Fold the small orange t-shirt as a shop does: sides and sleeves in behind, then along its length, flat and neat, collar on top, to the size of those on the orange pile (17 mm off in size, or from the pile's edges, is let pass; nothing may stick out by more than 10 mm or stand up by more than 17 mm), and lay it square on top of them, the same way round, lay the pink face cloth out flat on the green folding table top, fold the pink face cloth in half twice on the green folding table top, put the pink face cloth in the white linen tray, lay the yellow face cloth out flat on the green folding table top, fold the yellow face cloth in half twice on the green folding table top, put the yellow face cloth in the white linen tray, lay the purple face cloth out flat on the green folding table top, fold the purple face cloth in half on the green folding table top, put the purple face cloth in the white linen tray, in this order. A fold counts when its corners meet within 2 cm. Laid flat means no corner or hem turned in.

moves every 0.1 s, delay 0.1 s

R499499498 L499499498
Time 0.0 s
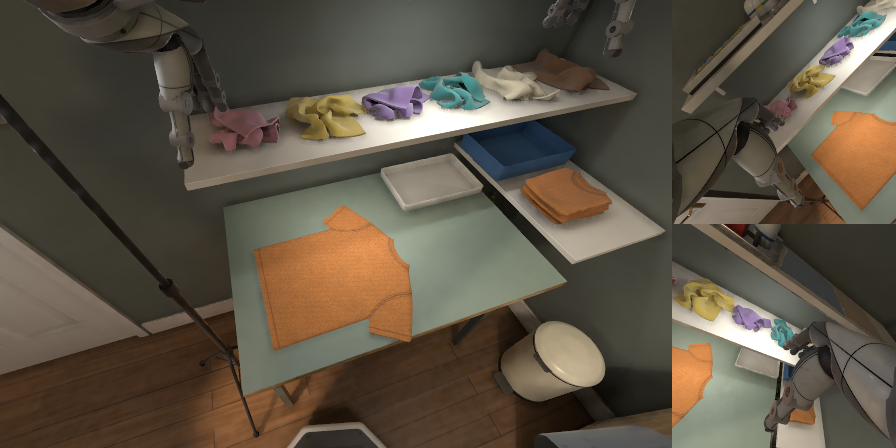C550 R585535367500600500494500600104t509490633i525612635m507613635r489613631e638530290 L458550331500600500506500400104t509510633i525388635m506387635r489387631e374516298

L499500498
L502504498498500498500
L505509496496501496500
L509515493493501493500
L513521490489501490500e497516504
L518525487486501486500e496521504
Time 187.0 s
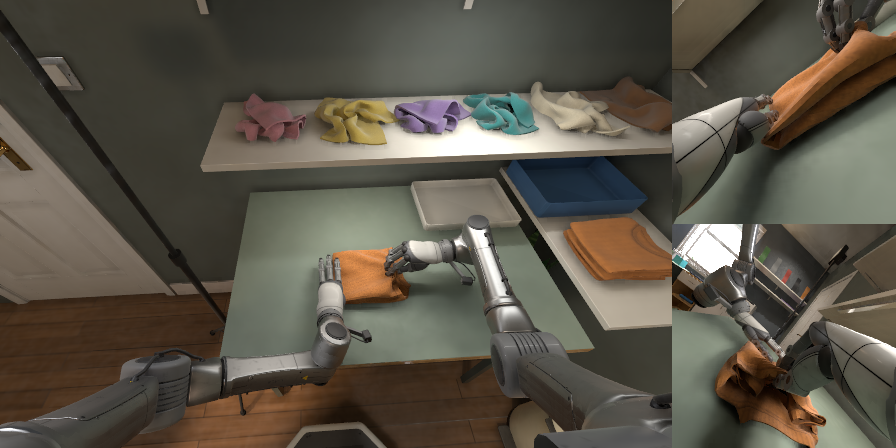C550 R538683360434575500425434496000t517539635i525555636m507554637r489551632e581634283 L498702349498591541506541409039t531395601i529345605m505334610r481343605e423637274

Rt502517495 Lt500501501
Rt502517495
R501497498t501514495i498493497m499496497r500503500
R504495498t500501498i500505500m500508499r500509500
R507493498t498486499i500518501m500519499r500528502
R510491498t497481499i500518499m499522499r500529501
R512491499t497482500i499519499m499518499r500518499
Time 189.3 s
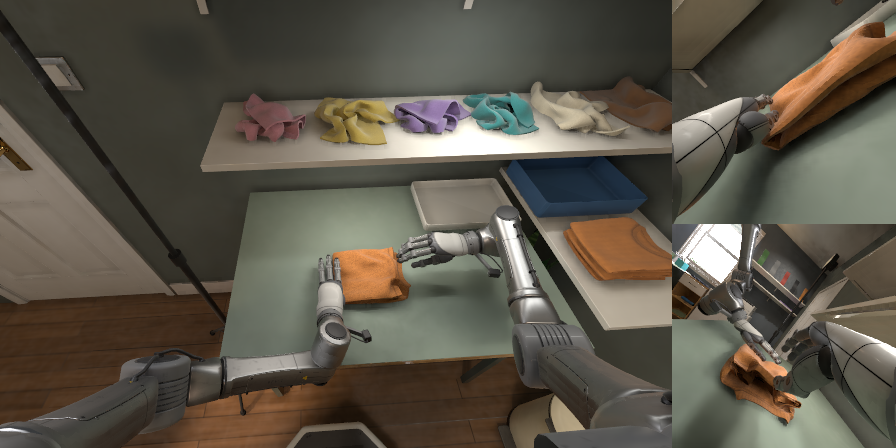C550 R554676362434575500425434496045t517541634i526604634m506599639r489588632e589630286 L497702349498591541506541409039t530396601i529345605m505334610r481343605e423637274

Rt509540473i501524483m499534481r494548475
Rt504516486i501510491m499513490
Rt501505495i501505495m500508492r498512489
hold
R496499503500499498500i500501498m500506495
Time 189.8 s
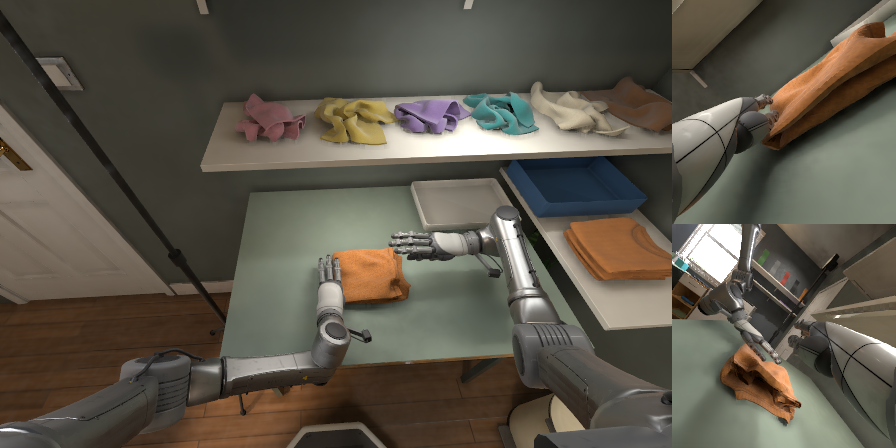C550 R554676362434575500425434496038t530604602i529654606m505662614r481656606e589630286 L497702349498591541506541409039t530396601i529345605m505334610r481343605e423637274

R490499510500499495500
R483500516500500492500
R477501521499500489500
R476503523500499488500
R477506521500499489500
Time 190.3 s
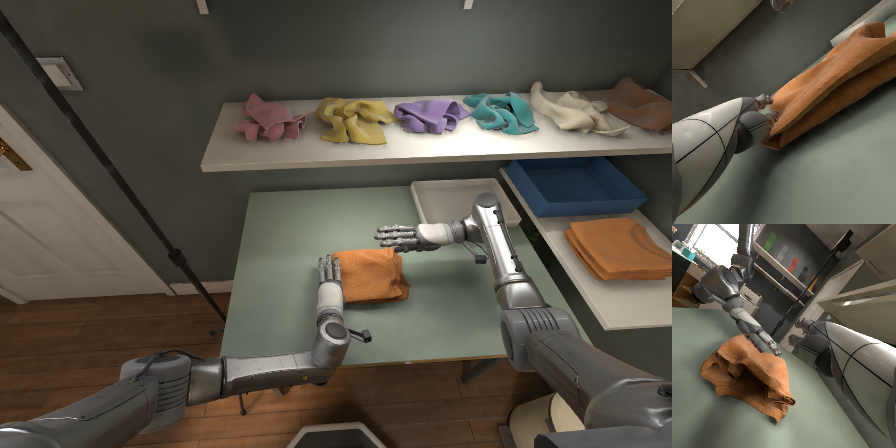C550 R548677369443582499418443495040t530604601i529655604m505666610r481657605e585628292 L497702349498591541506541409039t530396601i529345605m505334610r481343605e423637274

R480509519500499490500
R482511517500500492500
R484512515501500494500
R486513513501500496500
R488515511500500497500
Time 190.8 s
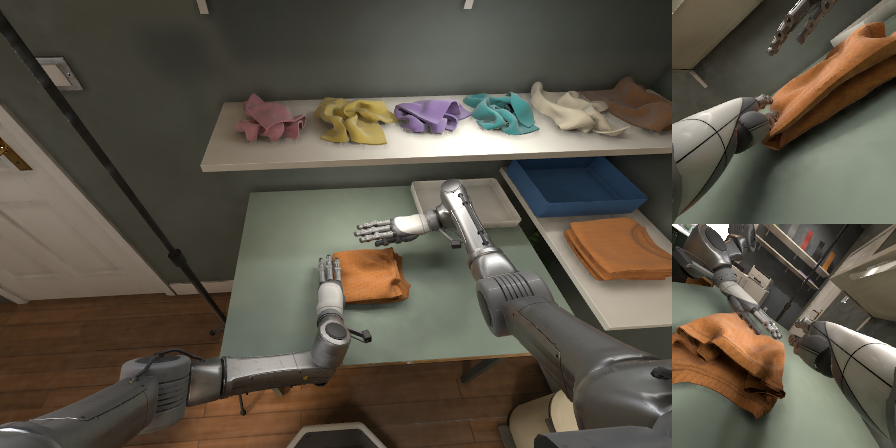C550 R537684380458591497410457494040t530604601i529655604m505666610r481657605e577620305 L498702349498591541506541409039t530396601i529345605m505334610r481343605e423637274

R487516506500499499500e478459539
R494510501501500499500e485462534
R502502500e494479517
Re498493505 Lt500499500
hold
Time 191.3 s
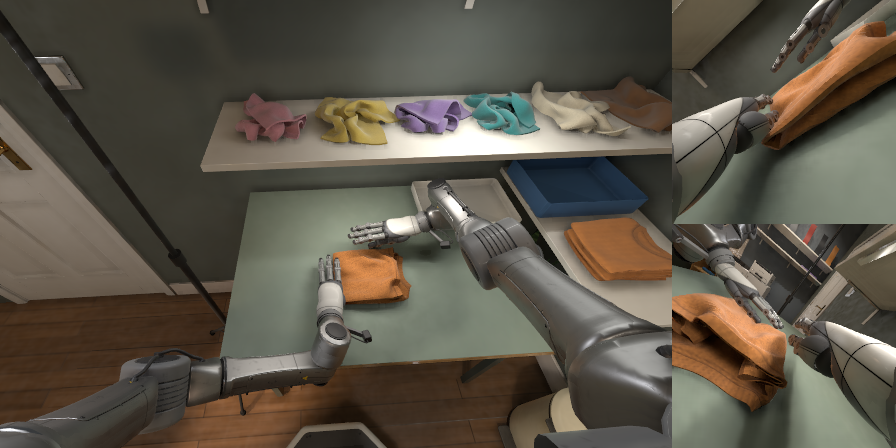C550 R534690383459591497409459494040t530604601i529655604m505666610r481657605e569605320 L498702349498591541506541409039t530396601i529345605m505334610r481343605e423637274

hold
hold
hold
Lt500500501
Lt500501502
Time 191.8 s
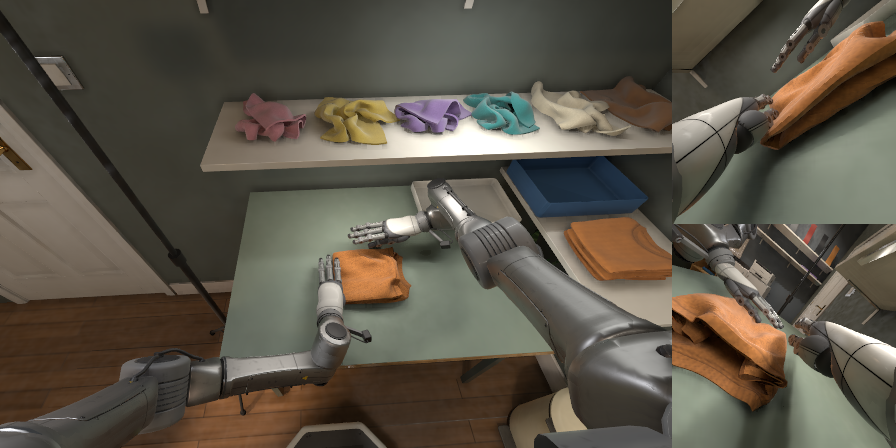C550 R534690383459591497409459494040t530604601i529655604m505666610r481657605e568604320 L498702349498591541506541409039t531395600i529345605m505334610r481343605e423637274

Lt500500501
hold
hold
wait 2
Re495493505
Re490485512
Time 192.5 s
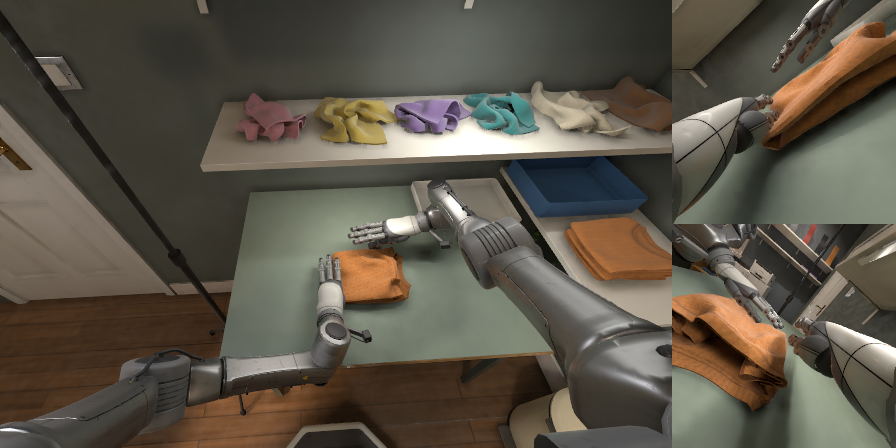C550 R534690383459591497409459494040t530604601i529655604m505666610r481657605e568604320 L498702349498591541506541409039t530395601i529345605m505334610r481343605e423637274

Re488484513 L499499500
R500497497e490488512 Le497504504
Re493493508
hold
Re499501502 Le499503501
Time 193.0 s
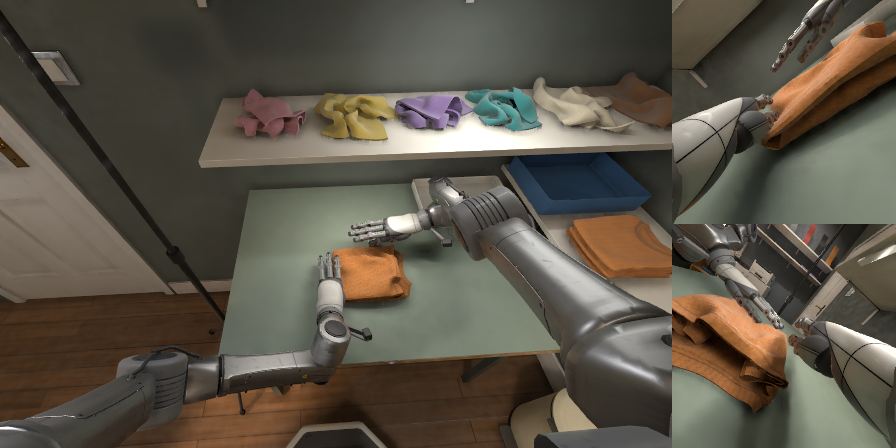C550 R534687383459591498409459494040t530604601i529655604m505666610r481657605e563593327 L498699349498591541506541409039t530395601i529345605m505334610r481343605e422636275

Lt500501500
hold
hold
Lt500500501
Lt500499500
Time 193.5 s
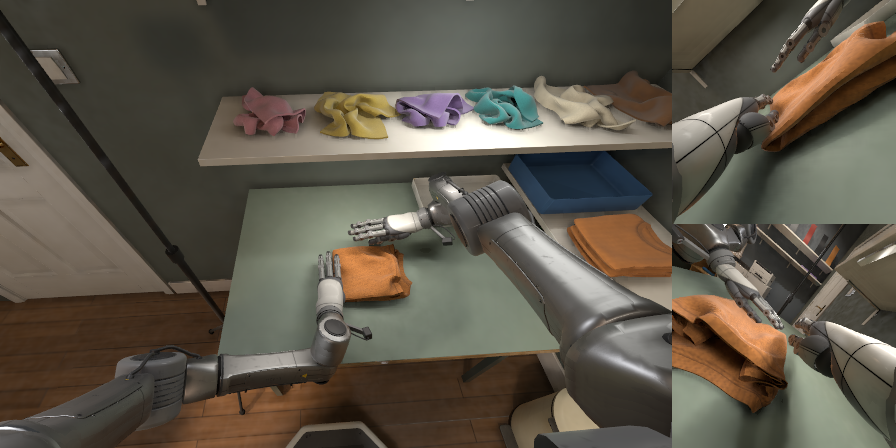C550 R534686383459591497409459494040t530604601i529655604m505666610r481657605e562591328 L498698349498591541506541409039t530396600i529345605m505334610r481343605e421636275

Lt500500501
hold
Re506503498
hold
Re508503498
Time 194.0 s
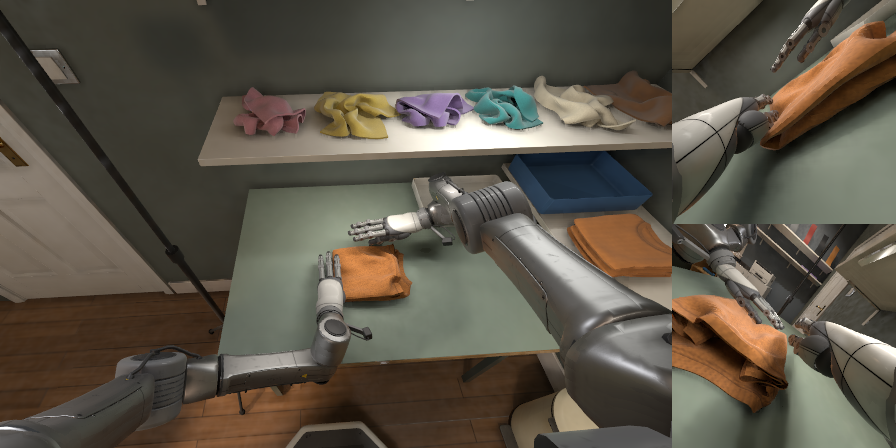C550 R534686383459591497409459494040t530604601i529655604m505666610r481657605e562591328 L498698349498591541506541409039t530396601i529345605m505334610r481343605e421636275

hold
Re506505497
hold
Re504506496
hold
